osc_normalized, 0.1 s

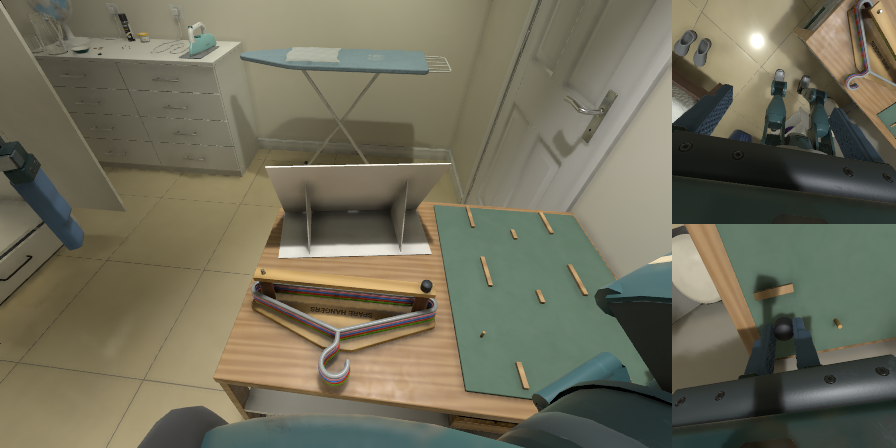R 58 -663 65, -1 -1 -100, 85 -52 0, 21. L 380 165 445, 0 0 -100, 0 -100 0, 110. Base. Head -24 43. Camera 105 -34 639, 67 -30 -68, -41 -91 0

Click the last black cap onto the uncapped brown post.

[0.083, 0.113, 0.041, -0.002, 0.000, -0.019, 1.00, 0.000, 0.000, 0.000, 0.000, 0.000, 0.000, -1.00, 0.000, 0.000, 0.000, 0.000, 0.000]
